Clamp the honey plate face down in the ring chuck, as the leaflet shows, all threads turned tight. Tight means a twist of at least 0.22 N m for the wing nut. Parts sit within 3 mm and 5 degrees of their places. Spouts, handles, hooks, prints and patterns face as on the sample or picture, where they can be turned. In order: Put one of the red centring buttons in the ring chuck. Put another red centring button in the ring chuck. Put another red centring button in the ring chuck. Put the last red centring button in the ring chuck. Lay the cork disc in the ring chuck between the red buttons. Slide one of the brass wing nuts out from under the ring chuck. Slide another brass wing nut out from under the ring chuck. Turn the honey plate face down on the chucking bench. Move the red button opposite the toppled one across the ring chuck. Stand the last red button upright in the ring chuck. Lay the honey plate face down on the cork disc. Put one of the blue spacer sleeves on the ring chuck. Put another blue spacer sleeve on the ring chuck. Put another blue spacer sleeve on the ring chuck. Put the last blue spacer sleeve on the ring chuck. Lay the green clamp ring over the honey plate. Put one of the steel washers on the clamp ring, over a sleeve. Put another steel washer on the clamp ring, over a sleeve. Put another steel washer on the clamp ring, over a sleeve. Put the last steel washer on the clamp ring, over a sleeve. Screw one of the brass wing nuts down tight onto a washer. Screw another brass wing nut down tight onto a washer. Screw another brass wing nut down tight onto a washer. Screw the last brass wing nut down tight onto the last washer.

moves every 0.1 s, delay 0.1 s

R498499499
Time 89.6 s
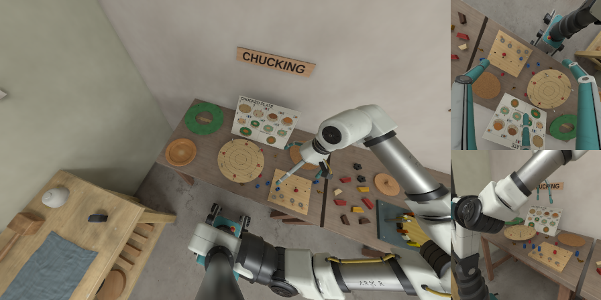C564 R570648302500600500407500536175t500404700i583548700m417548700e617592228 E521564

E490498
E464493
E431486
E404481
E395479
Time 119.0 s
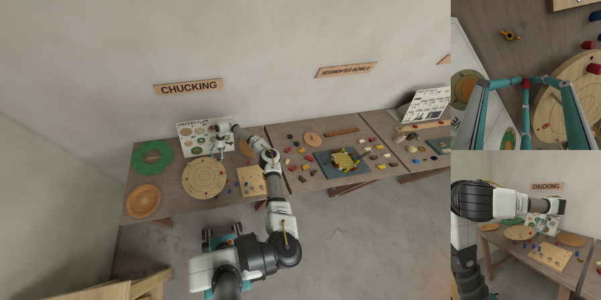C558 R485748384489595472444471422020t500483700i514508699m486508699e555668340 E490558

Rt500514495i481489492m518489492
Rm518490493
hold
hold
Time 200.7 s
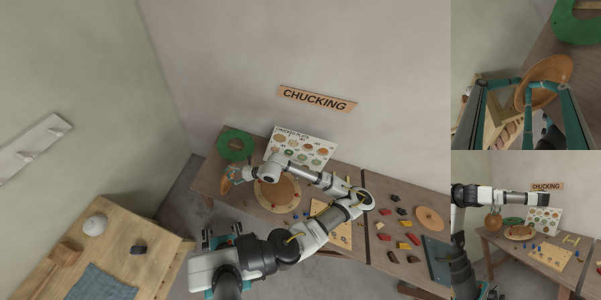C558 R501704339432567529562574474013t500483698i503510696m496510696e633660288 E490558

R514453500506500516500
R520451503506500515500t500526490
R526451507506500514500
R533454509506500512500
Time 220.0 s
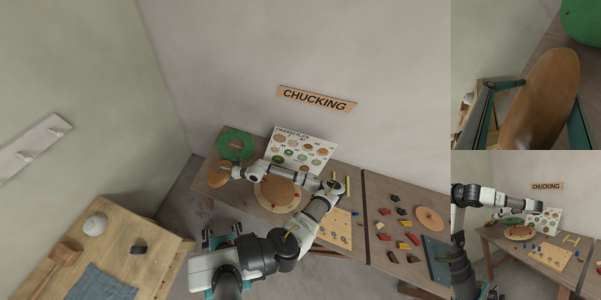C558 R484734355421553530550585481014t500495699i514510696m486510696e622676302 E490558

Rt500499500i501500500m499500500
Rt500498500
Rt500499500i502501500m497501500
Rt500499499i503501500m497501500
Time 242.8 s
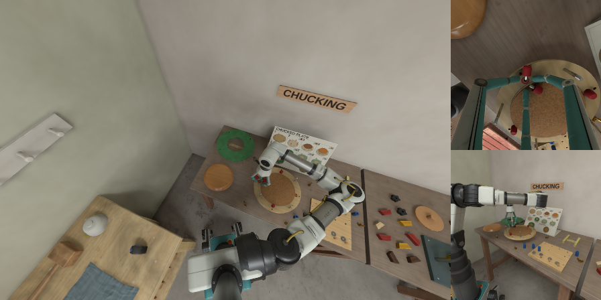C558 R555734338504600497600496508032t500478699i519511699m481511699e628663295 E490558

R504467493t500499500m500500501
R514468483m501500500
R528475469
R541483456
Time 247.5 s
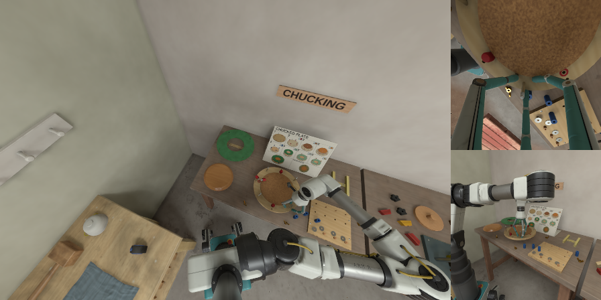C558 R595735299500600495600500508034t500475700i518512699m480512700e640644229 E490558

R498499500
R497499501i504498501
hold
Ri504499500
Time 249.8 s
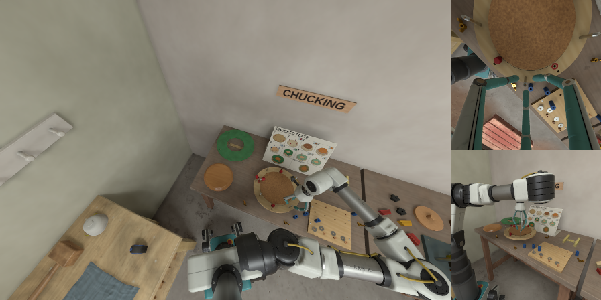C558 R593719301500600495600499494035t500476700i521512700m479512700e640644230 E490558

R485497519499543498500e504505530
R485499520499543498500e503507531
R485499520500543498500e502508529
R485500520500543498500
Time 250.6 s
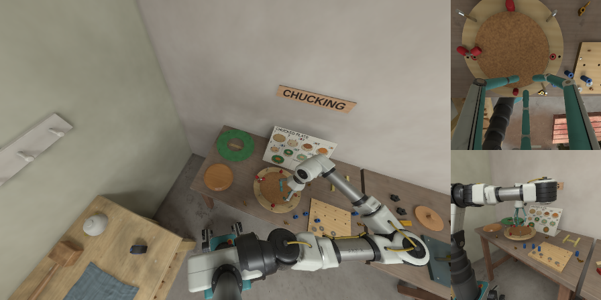C558 R584718313499600493556495417035t500476700i521512700m479512700e642648250 E490558

R486499520499543499500
R485499520499543499500
R485499519499543499500
R485500519499544499500
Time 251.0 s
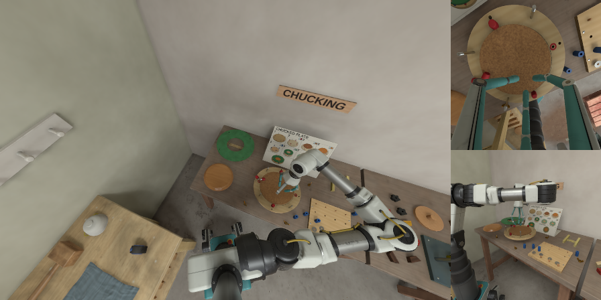C558 R580718320497600493512493401035t500476700i521512700m479512700e641650259 E490558

R485500519499544500500
R486500519498544500500
R486500519498543500500
R486500519498543500500
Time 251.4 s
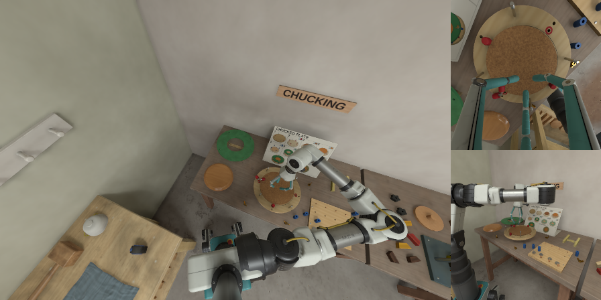C558 R576718326494600493465492407035t500476700i521512700m479512700e640652266 E490558

R486499519498543500500
R486499519499544501500
R485499518499544501500
R486500519499544501500
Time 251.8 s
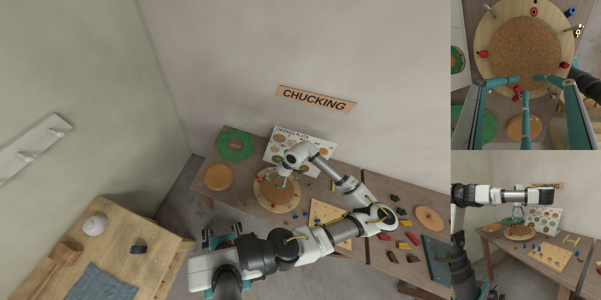C558 R572719332491599494427490433035t500476700i521512700m479512700e639654272 E490558

R486500518498543501500
R487499516498538501500
R489499513498532500500
R492499508499522500500
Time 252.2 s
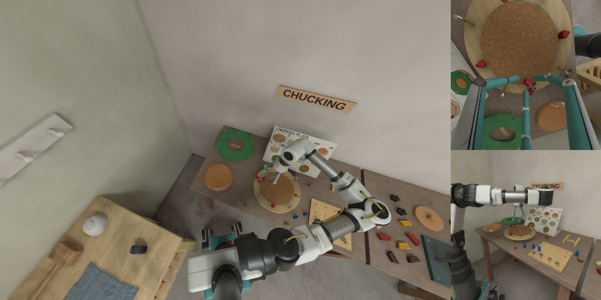C558 R567719338488599497404488473035t500476700i521512700m479512700e637656277 E490558

R495499504
hold
hold
hold
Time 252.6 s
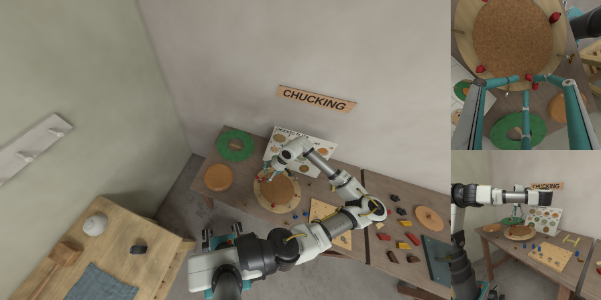C558 R566719341488599499401488492035t500476700i521512700m479512700e636657279 E490558

hold
hold
hold
R499498498
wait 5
R497508499501498498500
R496517499501497497500
R495523499501496497500
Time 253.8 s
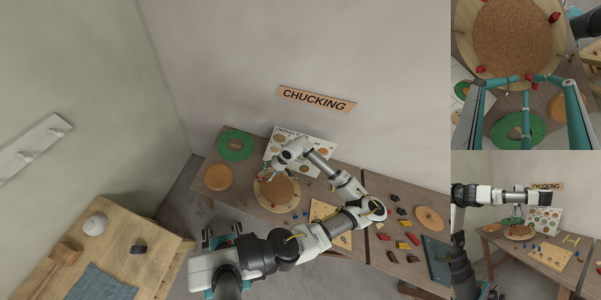C558 R566719341488599499401488492035t500476700i521512700m479512700e636657279 E490558

R495523499
R496522499e500501500
R497521498
R497520499500500499500
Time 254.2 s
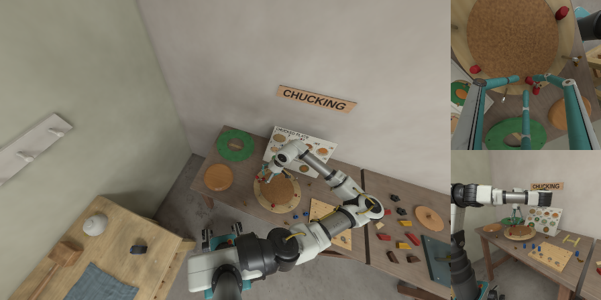C558 R564727341491600499401491488035t500476700i521512700m479512700e636659281 E490558

R497517499
R498512499
hold
hold
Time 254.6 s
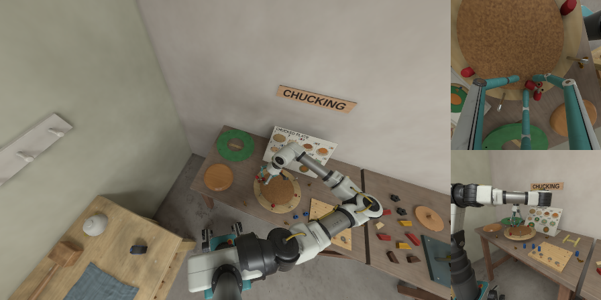C558 R564733341492600499401491488035t500476700i521512700m479512700e635659281 E490558

R499500498t500503500i497499500m503498500
Rt500505500i495498500m505497500
Rt500505500i495498500m505497500
Rt500505500i495497500m505497500
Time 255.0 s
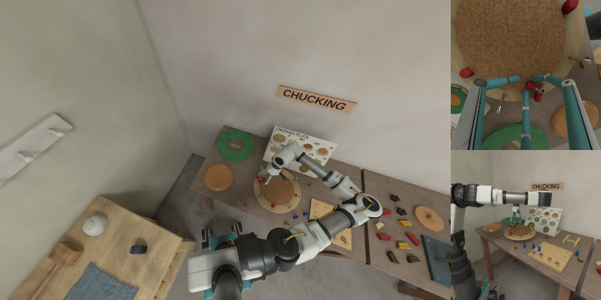C558 R564733341492600499401492488030t500478700i519511700m482510700e635659281 E490558

Rt500505500
Rt500507498i491495497m509495497
Rt500515494i479488491m521488491
Rt500501500i498499499m502500499
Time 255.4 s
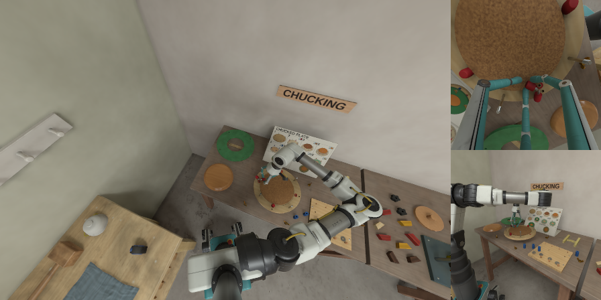C558 R564734341492600499401492488020t500485699i515508700m485508700e635659282 E490558

R499498499t500496502
Ri498504500m503504500
Ri498502500m502502500
Ri497501500
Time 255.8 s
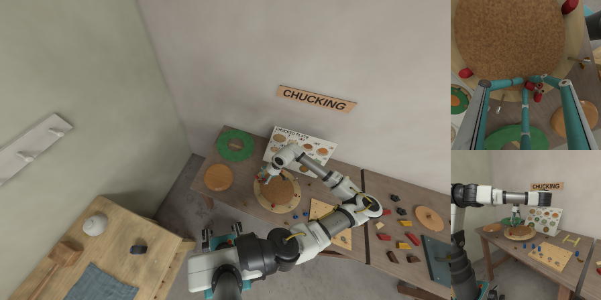C558 R564734341492600499401491488019t500485699i515507699m485507699e635659281 E490558

Rm503501500
Ri496500500
Ri496500500
Ri495499499m504499499
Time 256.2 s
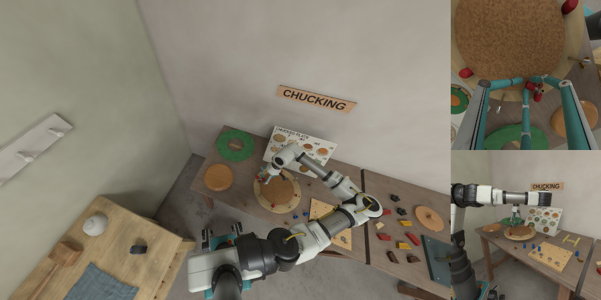C558 R564733341492600499401491488020t500485699i515508700m485509700e635659281 E490558

R499497499i495499499
R499488499m505499499
R499478499501498500500i494499499
R501470497502492499500
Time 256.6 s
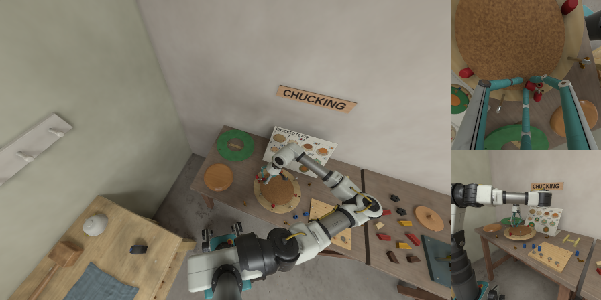C558 R564733341492600499401491488020t500485699i515508700m485508700e635659281 E490558

R503469494504484497500i494499498m506498498
R505475491506475496500
R507483489508468495500i494498498m507498498
R508490489509464494500
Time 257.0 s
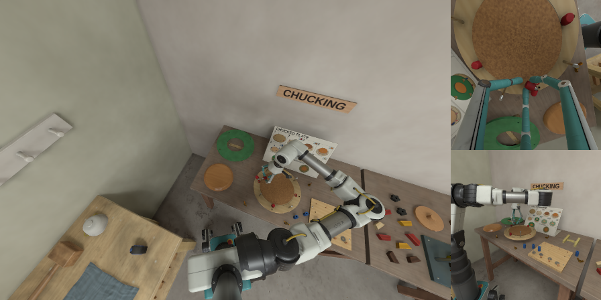C558 R565724340493600501403494475019t500485699i514508700m485508700e636657280 E490558

R509493488509462494500i493498498m507499498
R509494488509461493500m507499498
R509494488509461493500m508499498
R510494487510461493500i492499498
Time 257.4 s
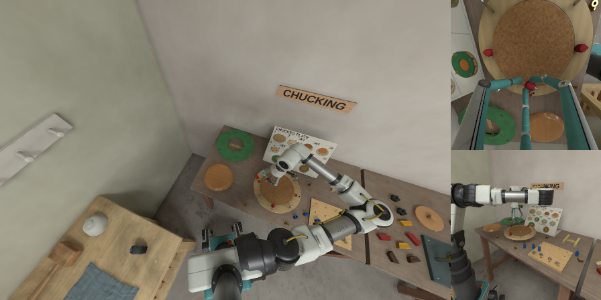C558 R568722337497600509421504439019t500485699i515507700m486508700e638655274 E490558

R510494487510461494500i492499497
R511495487511461494500e509487452
R512495487512462495500i491499497
R514495486513462496500m509499497
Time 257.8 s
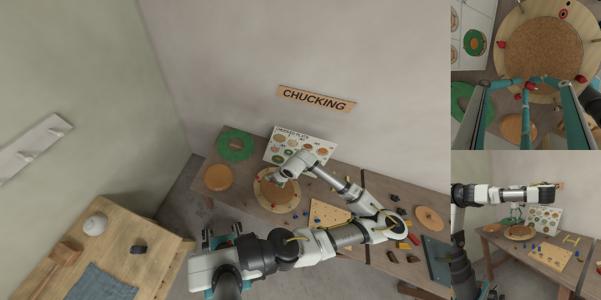C558 R572720334498598520454517413019t500485699i514507700m486508700e641651263 E490558

R516496485514463497500
R519496484516463499500
R521497483518464501500i491499498e489485403
R525497483521465503500i490499498m510499498e480492399
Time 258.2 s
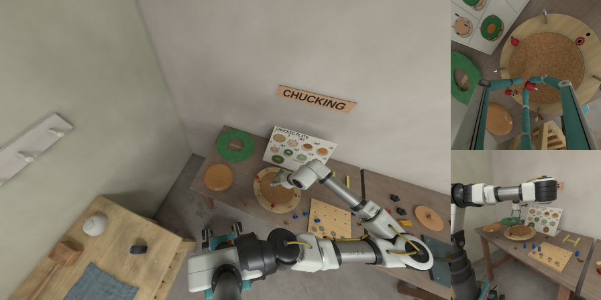C558 R576719331491594532493531405019t500485699i514507699m486507699e642646242 E490558

R527498483523466505500e474506402
R531499484524469507500e471524406
R534500485525471510500m510499497e469546419
R536502484526473513500i489499497e467569432
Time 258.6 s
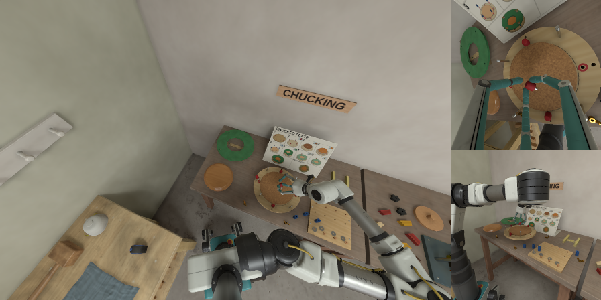C558 R583718327472585545524551418019t500485699i514508700m486508700e635645212 E490558

R537504484527474516500m511499497
R537505485528476519500
R537505486529477520500
R537506486529477521500
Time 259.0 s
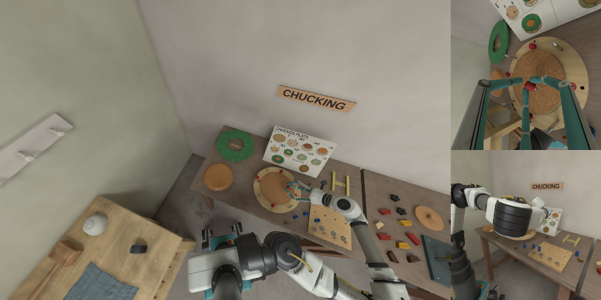C558 R594718323446565554533575443019t500485699i514508700m486508700e625667194 E490558

R537507486528478521500i488498496e493567527
R536512488526479520500m512498496
R532518490523481518500
R523523493517486513500
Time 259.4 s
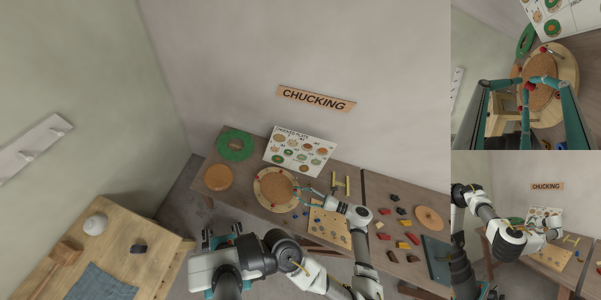C558 R604718319422532553522594476019t500485699i514508700m486508700e621690199 E490558

R514523496511491508500
R506517498i487498496
R501509499
R499503499
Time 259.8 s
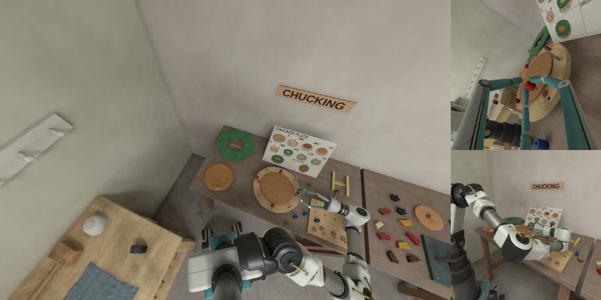C558 R609724316412514546512599494019t500485699i514508700m486508700e622698209 E490558

Rm513499496
hold
Ri486498496
Rm513498496
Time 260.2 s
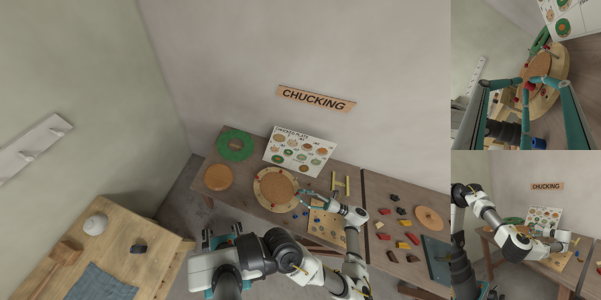C558 R609725316412514546512599494019t500485699i514508700m486508700e622699209 E490558

hold
R499499501
Rm514498496
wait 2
Ri485498495
hold
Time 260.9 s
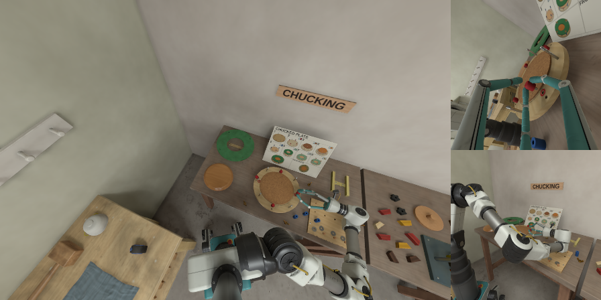C558 R609725316412514546512599494019t500485699i514508700m486508700e622699209 E490558

hold
R498503499501500500500m515498496
R497507499
R497510499502500500500i485497496
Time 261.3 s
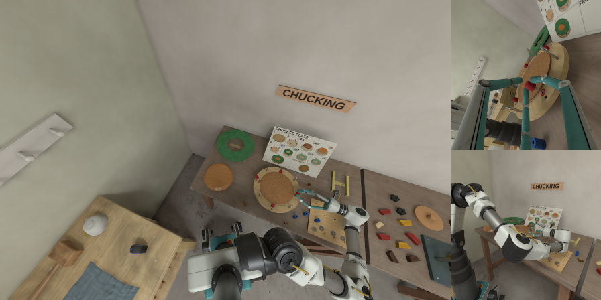C558 R609726316412514546512599494018t500485699i514508699m486508700e622699209 E490558

R497510499
R498507500
R498504500500500500500i484498495m516498495
hold
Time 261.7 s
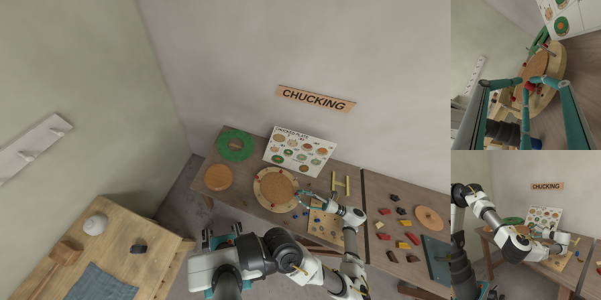C558 R609729316412513546512599496018t500485699i514507700m486508700e622700210 E490558

hold
hold
hold
R499501499m517498495
R499503499
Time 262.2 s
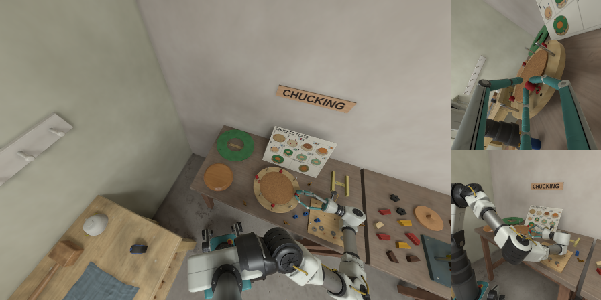C558 R609730316412513546512599495018t500485699i514508700m486508700e622701210 E490558

R499505499
R499506500i483497495m517497495
hold
R499502500
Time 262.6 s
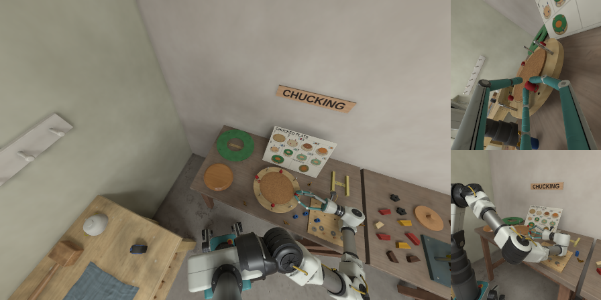C558 R609731316412513546512599495018t500485699i514508700m486508700e621701210 E490558

hold
Rm518497495
hold
Ri483497494
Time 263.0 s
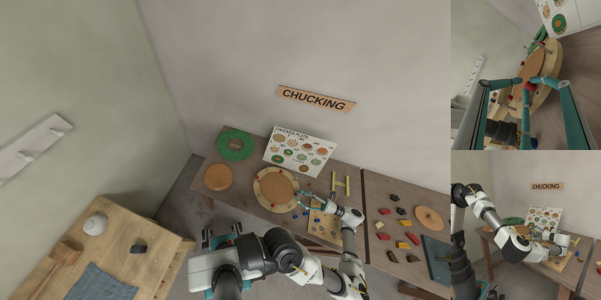C558 R609732316412513546512599495018t500485699i514508700m486508700e621701210 E490558

Rt500497501i485499495m515499495
Rt500491500i491502495m509502495
R499498500t500491500i493504495m507503495
R499497500i494504496m506504496
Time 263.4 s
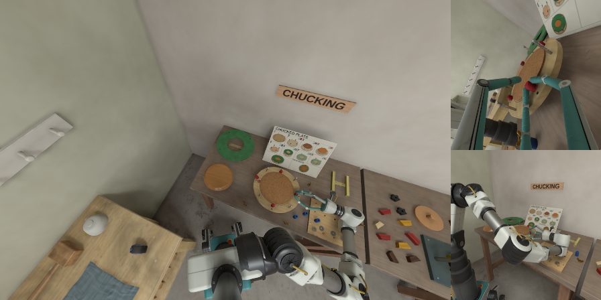C558 R609732316412513546512599495023t500479700i514509699m486508699e621701210 E490558

R499497499i495502497m504504497
R499497499i496501499m503504499
Ri496501499m502504499
Ri497500500m500504501
